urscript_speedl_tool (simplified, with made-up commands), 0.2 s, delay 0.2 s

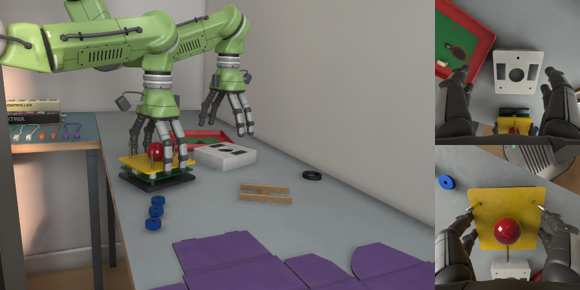R -120 223 698, -1 100 -1, -69 0 72, 110, tips 19 -63 147, 18 63 147, -18 63 147, -18 -63 147. L 28 183 882, 0 100 0, 70 0 -72, 126, tips 18 73 147, 18 -73 147, -18 -73 147, -18 73 147. Base. Camera 270, 1 26 97, 100 -4 0

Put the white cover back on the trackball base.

right: speedl(in_tool([0.000, 0.000, 0.002, 0.00, 0.00, 0.00]), a=5)
right: rq_move(61)
right: set_thumb([0.000, -0.006, 0.002])
right: set_index([0.000, 0.017, 0.000])
right: set_middle([0.000, 0.017, 0.000])
right: set_ring([0.000, -0.020, 0.000])
left: speedl(in_tool([0.000, 0.000, 0.000, 0.00, 0.00, 0.00]), a=5)
left: rq_move(0)
left: set_thumb([0.000, 0.000, 0.000])
left: set_index([0.000, 0.000, 0.000])
left: set_middle([0.000, 0.000, 0.000])
left: set_ring([0.000, 0.000, 0.000])
set_base([0.000, 0.000, 0.00])
